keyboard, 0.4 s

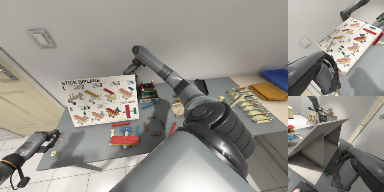R -99 466 541, 5 98 -18, -98 1 -20, 9, tips 17 29 108, 25 64 109, 6 44 75, -13 40 66. L -458 524 171, 6 86 51, -19 51 -84, 1, tips 17 -32 108, 25 -55 110, 6 -45 63, -14 -43 57. Base. Camera 609, 0 75 66, 100 0 0

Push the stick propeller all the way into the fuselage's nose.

R> a17 f36 s1 L> d19 r1 s3 i7 e10 j11 x1
